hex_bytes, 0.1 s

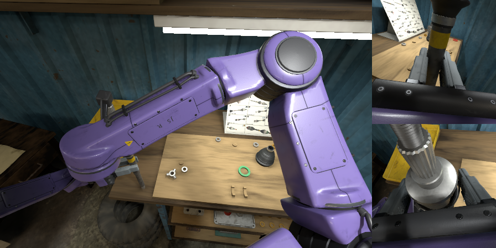R -190 346 322, -19 60 78, 97 -1 25, 82. L -185 522 320, 97 -1 25, 25 0 -97, 25. Base. Head -23 45. Camera 713, 0 71 71, 100 0 0

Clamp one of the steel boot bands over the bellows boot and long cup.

7F480080B8008008003D3800800800800800800D86800800800800800
